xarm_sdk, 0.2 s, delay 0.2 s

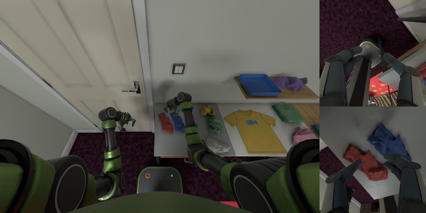R 576 -90 888, 0 -1 -100, -34 -94 1, 50, tips 0 -34 145, 12 33 147, -12 33 147. L 436 239 907, -9 -2 -100, 57 -82 -3, 49, tips 0 34 145, 12 -32 146, -12 -32 146. Base. Head 0 55. Camera 104 10 1657, 57 -1 -82, 0 -100 1
right.set_servo_cartesian([575.9, -90.3, 888.1, 179.6, 0.1, -19.7])
right.set_gripper_position(337)
right.move_thumb(0.0, -34.1, 145.3)
right.move_index(11.5, 32.8, 146.7)
right.move_middle(-11.5, 33.0, 146.8)
left.set_servo_cartesian([435.9, 239.3, 906.6, -178.0, 4.8, 35.1])
left.set_gripper_position(328)
left.move_thumb(0.0, 33.6, 145.1)
left.move_index(11.5, -32.1, 146.3)
left.move_middle(-11.5, -32.2, 146.2)
base.move(0.0, 0.0, 0.0)
head.move(-0.1, 55.0)

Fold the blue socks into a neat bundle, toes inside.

right.set_servo_cartesian([576.6, -94.9, 887.3, 179.8, 0.2, -19.7])
right.set_gripper_position(336)
right.move_thumb(0.0, -33.4, 145.7)
right.move_index(11.5, 32.3, 146.6)
right.move_middle(-11.5, 32.6, 146.8)
left.set_servo_cartesian([436.7, 234.7, 907.6, -177.8, 4.7, 35.1])
left.set_gripper_position(326)
left.move_thumb(0.0, 33.4, 145.1)
left.move_index(11.5, -32.0, 146.4)
left.move_middle(-11.5, -32.1, 146.3)
base.move(0.2, -2.0, 0.0)
